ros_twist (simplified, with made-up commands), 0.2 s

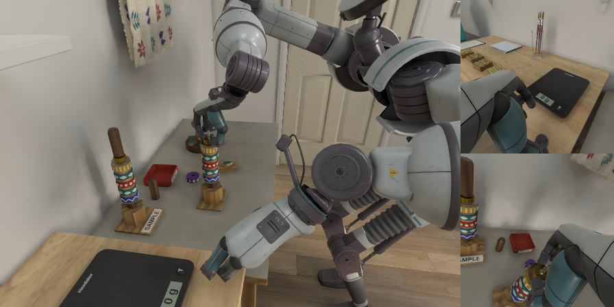R 623 178 216, 6 6 -100, 70 -72 0, 14, tips 25 34 133, 26 81 135, 9 56 78. L 544 557 183, 37 -33 -87, -66 -75 1, 36, tips 23 -19 141, 23 -97 143, 8 -54 93. Camera 516 908 605, 5 -86 -50, -100 -5 -2

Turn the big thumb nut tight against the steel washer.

right_twist: {linear: {x: -0.001, y: 0.000, z: 0.007}, angular: {x: 0.00, y: 0.03, z: 1.66}}
right_gripper: {position: 0.015}
right_thumb: {thumb_x: 0.000, thumb_y: 0.000, thumb_z: 0.000}
right_index: {index_x: -0.005, index_y: 0.005, index_z: 0.000}
right_middle: {middle_x: 0.000, middle_y: 0.000, middle_z: 0.000}
left_twist: {linear: {x: 0.000, y: 0.000, z: 0.000}, angular: {x: 0.00, y: 0.00, z: 0.00}}
left_gripper: {position: 0.036}
left_thumb: {thumb_x: 0.000, thumb_y: 0.000, thumb_z: 0.000}
left_index: {index_x: 0.000, index_y: 0.000, index_z: 0.000}
left_middle: {middle_x: 0.000, middle_y: 0.000, middle_z: 0.000}
